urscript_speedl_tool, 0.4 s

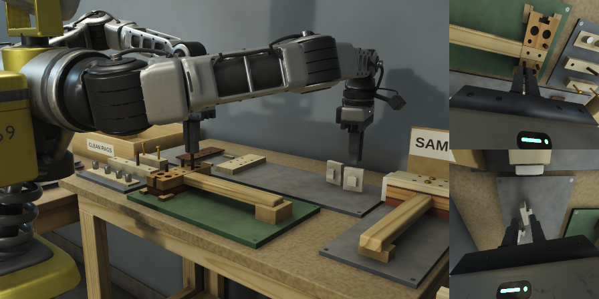R 293 272 948, 0 100 0, -49 0 -87, 25. L -78 253 978, 0 100 0, -75 0 67, 6. Base. Camera 1220, 0 26 97, 100 1 0

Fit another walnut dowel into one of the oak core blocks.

speedl(in_tool([0.000, 0.000, 0.000, 0.00, 0.00, 0.00]), a=5) # right
rq_move(198) # right
speedl(in_tool([0.000, -0.001, 0.040, 0.00, 0.00, 0.00]), a=5) # left
rq_move(254) # left
set_base([0.000, 0.000, 0.000])
